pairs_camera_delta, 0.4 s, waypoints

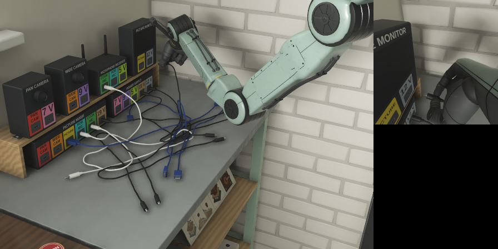R -79 -219 1682, -47 63 62, 50 -39 77, 0, tips 23 42 129, 25 67 131, 8 54 75, -14 52 67. Base. Camera 707, 2 -89 -46

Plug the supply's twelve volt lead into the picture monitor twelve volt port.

position x=-12 y=+2 z=+6 rotation rx=+0.0 ry=-0.4 rz=-0.2 thumb thumb_x=+1 thumb_y=+7 thumb_z=-3 index index_x=+1 index_y=-6 index_z=-3 middle middle_x=+0 middle_y=+0 middle_z=+0 ring ring_x=+0 ring_y=+0 ring_z=+0 | base forward=+0 left=+0 turn_left=+0.0
